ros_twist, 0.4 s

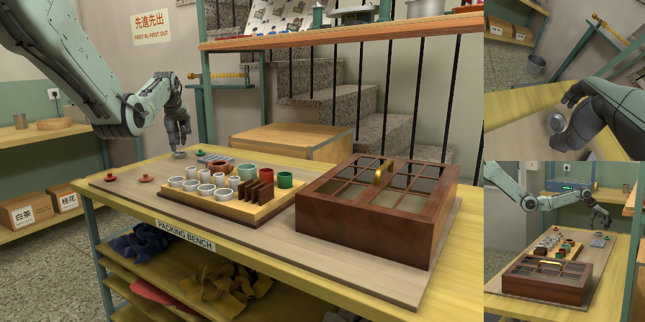R 763 322 68, 0 0 -100, 90 43 0, 74, tips 20 9 149, 31 103 150, 8 103 150, -13 49 80. Base. Camera -151 -499 351, 82 49 -29, 50 -87 -5

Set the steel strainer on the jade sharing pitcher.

twist: {linear: {x: 0.004, y: -0.009, z: -0.019}, angular: {x: 0.00, y: 0.00, z: 0.00}}
gripper: {position: 0.075}
thumb: {thumb_x: 0.000, thumb_y: 0.000, thumb_z: 0.000}
index: {index_x: 0.000, index_y: 0.000, index_z: 0.000}
middle: {middle_x: 0.000, middle_y: 0.000, middle_z: 0.000}
ring: {ring_x: 0.000, ring_y: 0.000, ring_z: 0.000}
cmd_vel: {linear: {x: 0.000, y: 0.000}, angular: {z: 0.000}}
